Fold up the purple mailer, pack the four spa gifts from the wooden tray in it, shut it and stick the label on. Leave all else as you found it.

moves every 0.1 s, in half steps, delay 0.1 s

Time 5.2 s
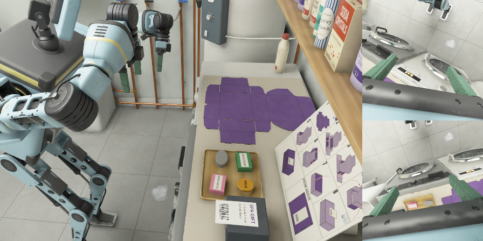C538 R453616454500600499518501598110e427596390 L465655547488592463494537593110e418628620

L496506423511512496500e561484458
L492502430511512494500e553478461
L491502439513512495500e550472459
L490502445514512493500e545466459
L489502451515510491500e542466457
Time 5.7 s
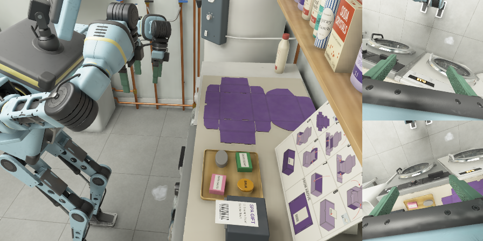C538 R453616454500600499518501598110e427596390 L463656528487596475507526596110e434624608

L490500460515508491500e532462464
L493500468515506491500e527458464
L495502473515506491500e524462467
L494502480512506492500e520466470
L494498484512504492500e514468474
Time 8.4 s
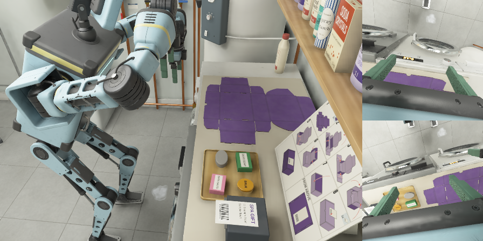C538 R484617479500600499515501599110e457596412 L488657541500600500514500599110e470605613

B535536507
B533534507
B531531507
B528528506
B524524505
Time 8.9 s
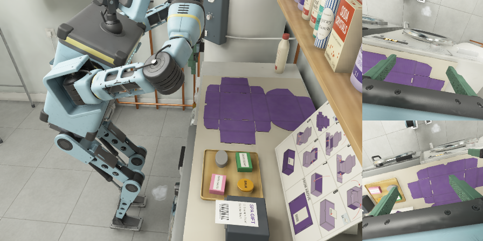C538 R505617498500600499512501599110e481596430 L508657559500600500512500599110e488605632

B519519504
B514514503
B509509502
B504504500
hold
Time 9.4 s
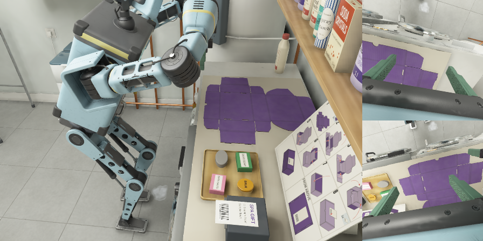C538 R515617506500600499511501599110e493596440 L517657568500600500510500599110e497605642

hold
hold
hold
hold
hold
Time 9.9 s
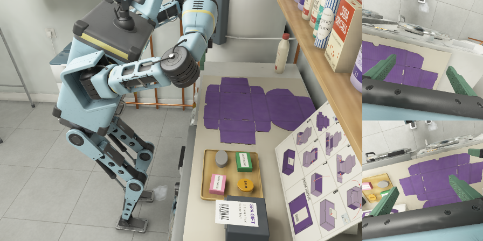C538 R514617506500600499511501599110e493596440 L517657568500600500511500599110e498605642

hold
E493504
E472516
E439534
E406552
E382565
E374570
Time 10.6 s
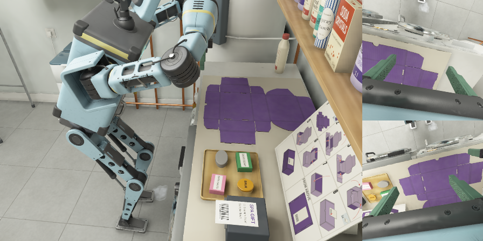C538 R514617506500600499511501599110e493596440 L517657568500600500511500599110e498605642

E382566
E407552
E442532
hold
hold
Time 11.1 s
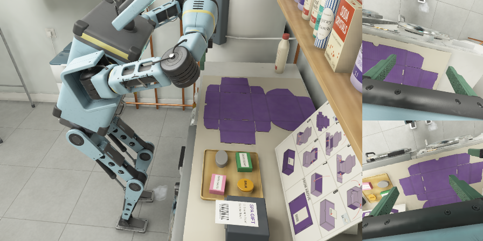C538 R514617506500600499511501599110e493596440 L517657568500600500511500599110e498605642

hold
hold
hold
hold
R491514505502510499495e494496489 L513504489
R482532510503524497491e486488477 L530510476499500498500
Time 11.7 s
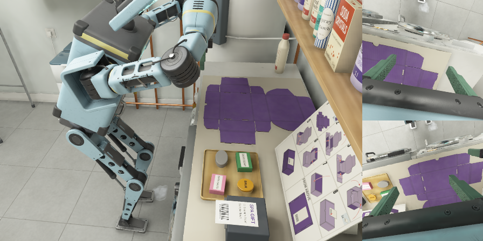C538 R514617506500600500512500599109e493596440 L517657567500600500511500599110e498605642

R475552512504538494500e481480475 L546514460
R467564515504546494495e483486474 L557518450501500497500
R464570518506550494500e492502482 L564518446501500496500
R462570520506552494496e498510488 L564520446
R462570519506552494500e501508496 L564520446499500496500
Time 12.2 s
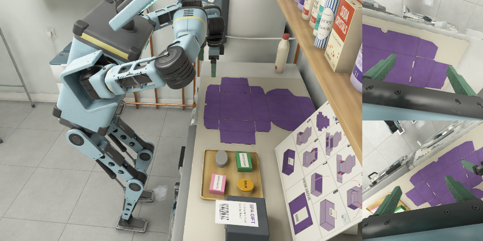C538 R506633510507600503549494587092e490593434 L532661555502600500511500599110e505606630

R464568518506552494495e504510501 L564518446
R462570519506552494500e509512508 L563520446499500496500
R462572519506552494500e511512515 L563520446499500496500
R464570518506552494500e511506522 L564518446500502494500
R465570515506552494500e514510531 L564520446
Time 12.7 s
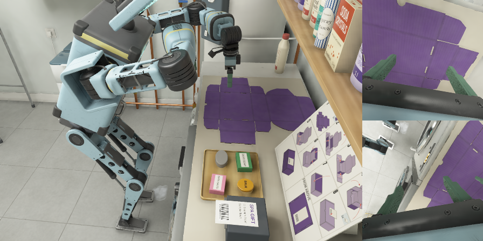C538 R496652515515599503583486554087e491596435 L549666541504600500511500599110e512610612

R467572515506552494500 L563524446499500496500
R472576511506552494497 L559532449499500496500
R478578509506552492500 L552548458499500496500
R483576507504552492500 L540560468499500496500
R491562505504542494500 L524558482499500496500
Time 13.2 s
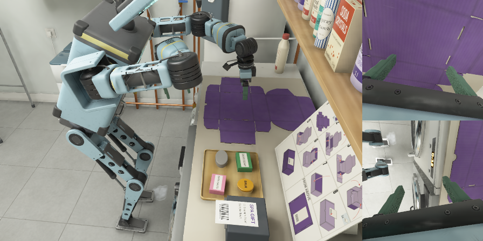C538 R488672518522597500597478508084e496601445 L564676528507600499511500599110e516616592

R498544501503530497500 L510544493
R499524498502516499500 L503524497
R500508500
hold
L500500500
L502502499
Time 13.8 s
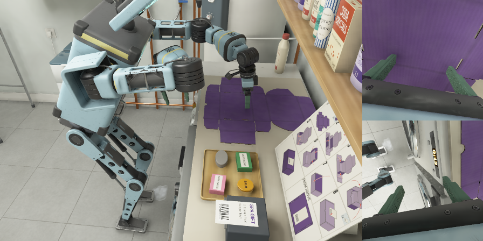C538 R487681519524597497597476489084e499607450 L567684526508600499511500599110e516622587

L502514499
L503524497e499506492
L503526497
L500518500501500502500
L492516502502500506500
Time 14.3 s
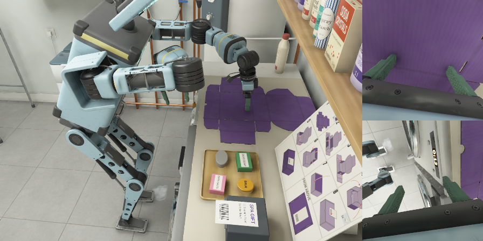C538 R487681519524597497597476490084e499607450 L567687525508600499511501599110e516623586

L481516506503500510500
L456514512505502515500
L432514518507502523500
L416514521507502527500
L407512524508502531500e501506529
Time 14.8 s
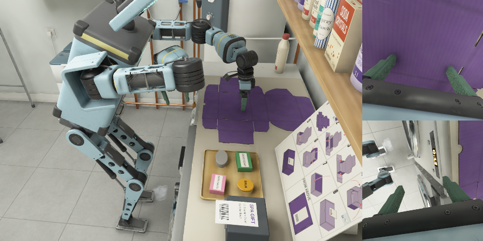C538 R487681519524597497597476490084e499607450 L561688527499600498510502599110e516624589

L405512524509502533500e500508527
L407512524507502535500e499514523
L415514523506502532500e499516521
L426514519506502525500
L445514513506502519500
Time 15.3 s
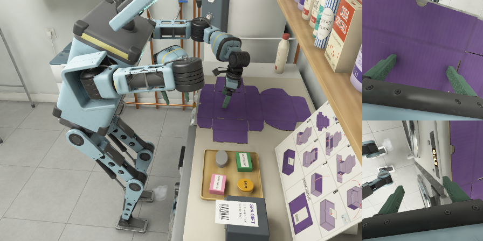C538 R487681519524597497597476490084e499607450 L539687532474597501510502600110e516625597

L461514510505504515500
L475516508
L483516506504502507500
hold
hold
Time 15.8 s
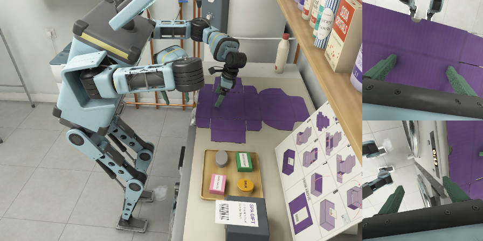C538 R487681519524597497597476490084e499607450 L533687534467594502510502599110e515626600

R515500495499500498500 L501500504503504503500
R534500489 L520484502504504501500
R553502483501502497500e492494469 L556478497502502493500
R567504479 L583482490500502487500
R572504477499500498500 L595498488499500484500e501490445
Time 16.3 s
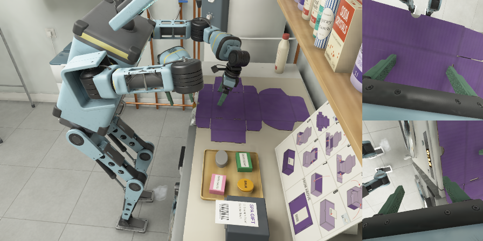C538 R494681517525597497596475489084e498607446 L538684534468595503512501599110e516625597

R572504477499500496500 L593508489498500482500
R567516480 L565518492
R562528484 L532524496500500494500
R543530490501500497500 L513520500
R523524495501500497496 L504512501
